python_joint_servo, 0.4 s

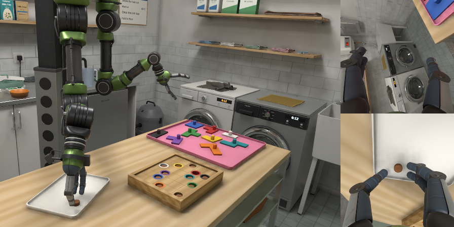R joints 62 18 89 -13 -69 -161, 323 -725 40, 0 0 -100, -16 99 0, 41, tips 0 -30 145, 12 29 147, -12 28 147. L joints 4 -8 138 -2 -106 5, 519 271 194, 88 16 -44, -44 -8 -90, 126, tips 0 75 145, 12 -74 147, -12 -74 147. Torso joints 661. Base. Camera 685 -1443 548, -12 95 -29, 99 15 7
right.servo_j([1.083, 0.316, 1.559, -0.221, -1.210, -2.807])
right.gripper.move(0.041)
right.move_thumb(0.000, -0.030, 0.145)
right.move_index(0.012, 0.029, 0.147)
right.move_middle(-0.012, 0.028, 0.147)
left.servo_j([0.078, -0.142, 2.407, -0.041, -1.852, 0.081])
left.gripper.move(0.126)
left.move_thumb(0.000, 0.075, 0.145)
left.move_index(0.012, -0.074, 0.147)
left.move_middle(-0.012, -0.074, 0.147)
torso.move(0.661)
base.move(0.000, 0.000, 0.000)

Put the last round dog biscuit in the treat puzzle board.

right.servo_j([1.083, 0.306, 1.510, -0.226, -1.153, -2.792])
right.gripper.move(0.016)
right.move_thumb(0.000, -0.014, 0.142)
right.move_index(0.012, 0.014, 0.145)
right.move_middle(-0.012, 0.013, 0.145)
